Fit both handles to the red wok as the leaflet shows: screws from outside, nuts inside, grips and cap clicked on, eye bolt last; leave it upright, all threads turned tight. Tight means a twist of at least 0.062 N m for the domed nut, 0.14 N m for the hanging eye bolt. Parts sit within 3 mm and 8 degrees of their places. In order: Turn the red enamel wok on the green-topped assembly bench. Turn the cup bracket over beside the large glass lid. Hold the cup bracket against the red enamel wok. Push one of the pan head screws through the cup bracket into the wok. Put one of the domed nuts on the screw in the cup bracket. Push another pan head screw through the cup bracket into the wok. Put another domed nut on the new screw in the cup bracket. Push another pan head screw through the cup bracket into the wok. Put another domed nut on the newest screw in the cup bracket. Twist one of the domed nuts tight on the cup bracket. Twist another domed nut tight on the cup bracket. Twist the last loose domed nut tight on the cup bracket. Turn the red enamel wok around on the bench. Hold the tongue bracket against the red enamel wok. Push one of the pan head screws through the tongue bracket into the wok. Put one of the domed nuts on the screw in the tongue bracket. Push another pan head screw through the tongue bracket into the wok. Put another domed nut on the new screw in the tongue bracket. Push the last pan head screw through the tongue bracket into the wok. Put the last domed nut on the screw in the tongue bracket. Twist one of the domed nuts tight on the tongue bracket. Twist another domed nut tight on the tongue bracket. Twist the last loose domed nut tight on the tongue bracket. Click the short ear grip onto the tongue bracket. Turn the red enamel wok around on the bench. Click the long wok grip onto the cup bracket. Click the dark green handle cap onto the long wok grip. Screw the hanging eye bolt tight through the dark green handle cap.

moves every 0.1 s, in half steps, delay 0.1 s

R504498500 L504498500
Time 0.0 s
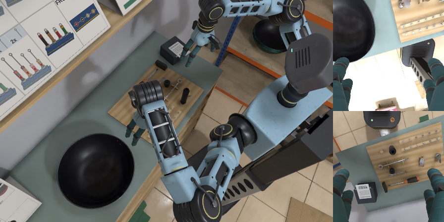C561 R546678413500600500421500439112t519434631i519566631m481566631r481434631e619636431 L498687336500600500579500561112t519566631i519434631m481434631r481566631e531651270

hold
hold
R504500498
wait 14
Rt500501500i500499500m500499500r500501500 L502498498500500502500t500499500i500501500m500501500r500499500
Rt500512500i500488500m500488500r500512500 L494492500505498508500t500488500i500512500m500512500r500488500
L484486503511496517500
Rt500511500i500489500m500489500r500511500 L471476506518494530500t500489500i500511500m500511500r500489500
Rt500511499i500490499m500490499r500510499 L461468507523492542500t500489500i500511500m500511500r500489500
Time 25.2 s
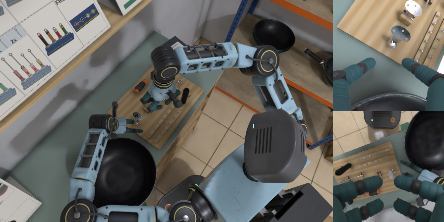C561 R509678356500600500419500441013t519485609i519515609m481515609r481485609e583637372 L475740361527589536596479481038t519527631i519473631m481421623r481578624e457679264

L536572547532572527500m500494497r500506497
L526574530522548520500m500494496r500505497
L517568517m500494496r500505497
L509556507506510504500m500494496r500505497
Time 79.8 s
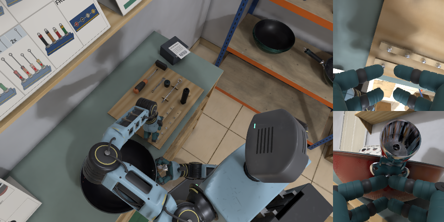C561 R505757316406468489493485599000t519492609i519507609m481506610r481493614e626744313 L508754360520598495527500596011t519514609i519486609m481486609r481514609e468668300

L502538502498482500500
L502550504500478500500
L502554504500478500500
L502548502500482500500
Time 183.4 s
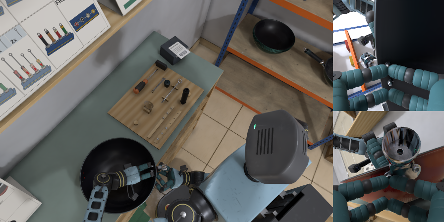C561 R506755309405468496486532594000t519493609i519509609m481506610r481493613e628740304 L506749316586536536457589512000t519507609i519493609m481494609r481506608e464685234

L513482489631564513500
L513486487631568513500e482518553
L511488483631566513500e484518555
L510492481634564509500e486518553
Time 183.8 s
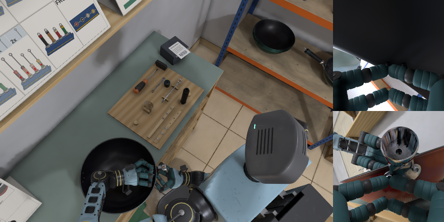C561 R506755309405468496486532594000t519493609i519509609m481506610r481493613e628740304 L508746314595521523469551580000t519507609i519493609m481494609r481506608e462688240

L506496478636560503500e490522547
L504500478637560499500e492524548
L502504478637562497500e494524548
L500508480637566499500e494518548
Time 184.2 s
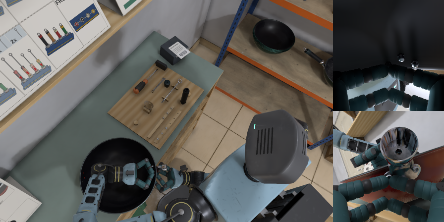C561 R506755309405468496486532594000t519493609i519508609m481506610r481493613e628741304 L508745310599514502501480598000t519507609i519493609m481494609r481506608e460691248

L499512482636568503500
Rr500502501 L497514486638568505500
L497516490638566509500
L497518492640564509500
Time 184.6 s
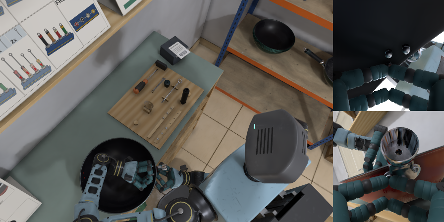C561 R506755309405468496486532594000t519493609i519508609m481505610r481493614e628740304 L508748307595523479530420552000t519507609i519493609m481494609r481506608e459693254

Ri500496498r500502501 L496520498640560511500
Rm500497499 L496520502642558509500
L496520506642556507500
L497518510634552505500
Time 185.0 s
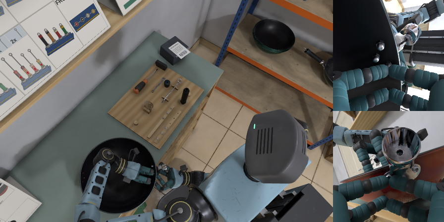C561 R506755309405468496486532594000t519493609i519508609m481504609r481493616e628741304 L506751306587544476540410481000t519507608i519493609m481494609r481506608e459692252

L497512508598538504500
hold
L502502502
hold
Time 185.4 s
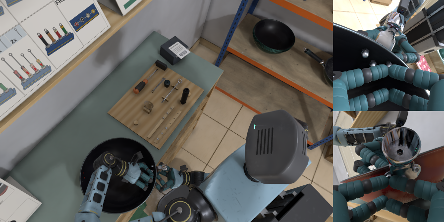C561 R506755309405468496486532594000t519493609i519508609m481504610r481492617e628741304 L505753307581558487530441426000t519507608i519493609m481494609r481506608e461691245

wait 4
Lt500498499i500503498m500502499r500498499
Lt500499500i500501500m500501500r500499500
Lt500502500i500498500m500497500r500503500
Lt500504500i500496500m500495500r500505500
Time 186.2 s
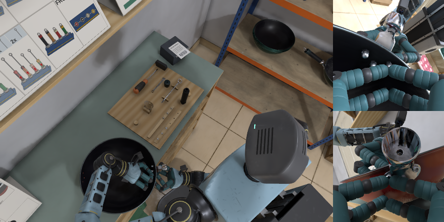C561 R506755309405468496486532594000t519493609i519508609m481504610r481492617e628741304 L505754308581558488530442424000t519507608i519492609m481494609r481507609e461691245

Lt500507500i500493500m500493499r500506499
Lt500507500m500494500r500505500
Lt500504500i500497500
hold
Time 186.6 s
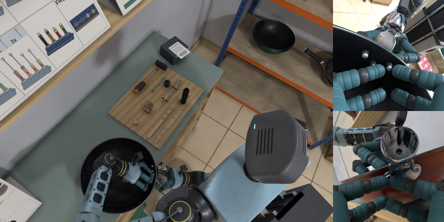C561 R506754309405468496486532594000t519493609i519509609m481504610r481492617e627741304 L505754308581558488530442424009t519513608i519487609m481488609r481512608e461691245

Lt500500501i500499501
hold
L502496498482492501500e498496506
L502492494446474500500i500498501
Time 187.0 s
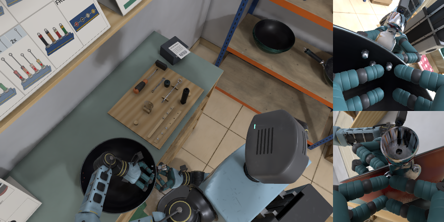C561 R506754309405468496486532594000t519493609i519509609m481504610r481492617e627741304 L505754308580558488530442424011t519514609i519487609m481486609r481513609e461691245

L503486492408458499500
L505482490380448496500i500499501
L506480495366444493500e493508542
L510478499360444491500
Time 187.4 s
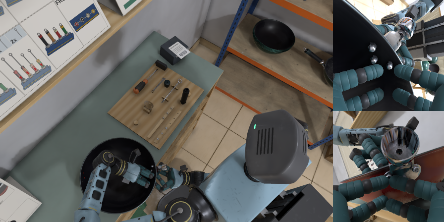C561 R506754309405468496486532594000t519493609i519509609m481504610r481492617e627740304 L505752306584551481540418459013t519514609i519485609m481486609r481514609e460691248

L510478503360442491500i500501500
L511478507360440491500
L509480509362436493500i500501499
L509484513364434493500
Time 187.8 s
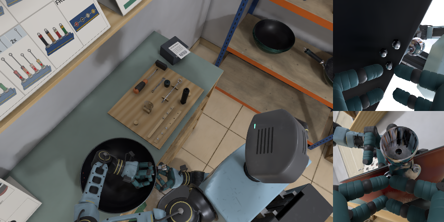C561 R506755309405468496486532594000t519493609i519509609m481504610r481492617e627740304 L507748307593529479535415540012t519514609i519486610m481486609r481514609e459692253

L509488517364434497500
L506490521363434501500
L504494522363438501500
L502498522363440501500e505476464
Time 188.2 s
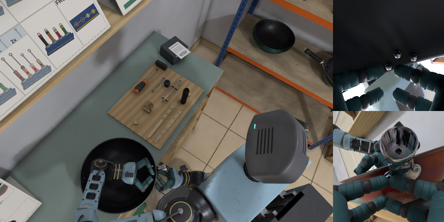C561 R506754309405468496486532594000t519493609i519509609m481504610r481492617e627740304 L508746310599517498508469595012t519514609i519486609m481486609r481514609e460692249

L500502522364440497500e505476468
L498506520366436489500e507474462
L495510518369432485500
L493512513369430485500
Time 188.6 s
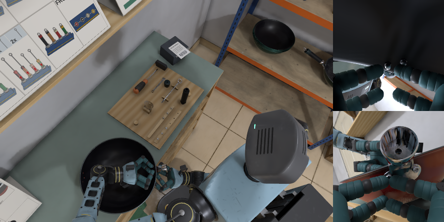C561 R506755309405468496486532594000t519493609i519509609m481504610r481492617e627741304 L508746314596522517475542587012t519514609i519486609m481486609r481514609e461688244

L491516509369434487500
L493518507368438489500
L494518504366442489500
L494520500366444489500
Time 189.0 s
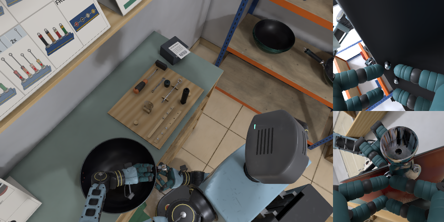C561 R506754309405468496486532594000t519493609i519509609m481504610r481492617e627741304 L506749316589533532459588524012t519514609i519486609m481486609r481514609e463685237

L494518496365448487500
L497518492363452483500
L497518488363452481500
L499516484363448481500e482492543
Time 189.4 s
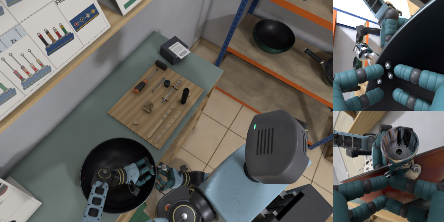C561 R506754309405468496486532594000t519493609i519509609m481504610r481492617e627741304 L505752315583549526470579447012t519514609i519486609m481486609r481514609e463684237

L502512480363446485500e487492535
L504506478364442493500e487486533
L504502480382450498500e492490525
L505500486422468502500
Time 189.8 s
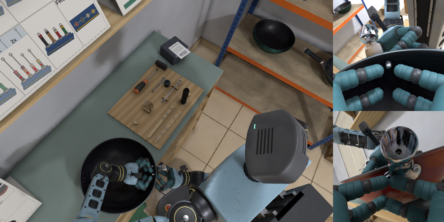C561 R506754309405468496486532594000t519493609i519509609m481504610r481492617e627740304 L505755312583555510498520402012t519514609i519486609m481486609r481514609e460683242

hold
hold
hold
hold
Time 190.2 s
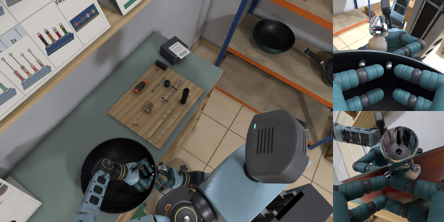C561 R506754309405468496486532594000t519493609i519509609m481504610r481492617e627740304 L505755310582557502512487402012t519514609i519486609m481486609r481514609e460682245

L502498500500498502500t500495500i500504500m500505500r500496500
L500498500i500505500r500495500
Lt500495500m500505500
Lt500495500i500505500m500505500r500495500
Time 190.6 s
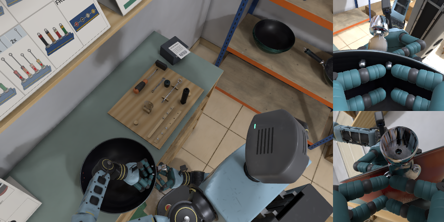C561 R506754309405468496486532594000t519493609i519509609m481504610r481492617e627740304 L505755310582558503513486402004t519510609i519490609m481490609r481510609e460682244

Lt500495500i500505500m500505500r500495500
L502498500506502498500t500496500i500505500m500505500r500495500
L504498506542518497500t500498497i500503497m500503497r500497497
L505498514582534499500i500504495m500503496
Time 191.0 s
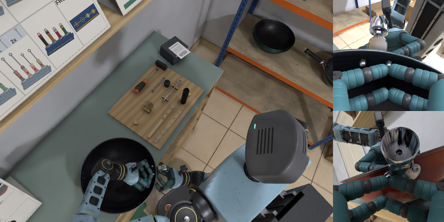C561 R506755309405468496486532594000t519493609i519509609m481504610r481492617e627740304 L504755310582558503513487402000t519507610i519492610m481493610r481507609e460682244

L505496518614548503500t500495496i500507495m500506495r500495496
L504492520628554510500i500507496r500494497
L505488518633554519500t500494497i500507496m500507496
L505486516637550523500i500508495r500493496
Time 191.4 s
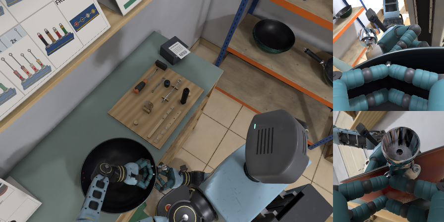C561 R506755309405468496486532594000t519493609i519509609m481504610r481492617e627740304 L505754313583553516488545412000t519506609i519493609m481494608r481506608e461683241

L507482513637548521500t500494496i500509494m500508495r500493495
L509480509637548519500
L512480505635550515500t500497499i500505497m500504498r500497498
L512480501635552513500
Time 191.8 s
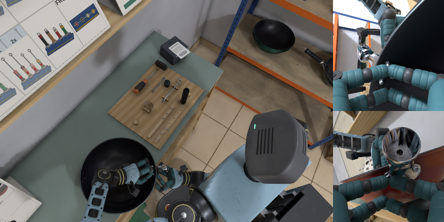C561 R506755309405468496486532594000t519493609i519509609m481504610r481492617e627740304 L505751316584545531463589473000t519505609i519494608m481495609r481506608e463684235

L512480497634556511500m500504497
L515480493634560511500t500497498r500496497e487514533
L515482489631566513500e484514543
L515484487631568515500e484514547
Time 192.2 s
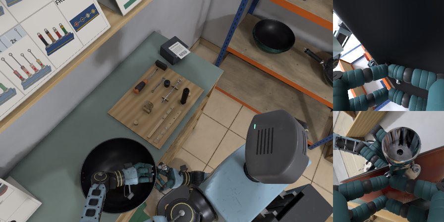C561 R506755309405468496486532594000t519493609i519509609m481504610r481492617e627740304 L507748315590529531459582541000t519505609i519494609m481494609r481506609e463686237

L513488483631566513500e486514545
L510492481634564509500
L508496477636562505500
L506500476636560501500
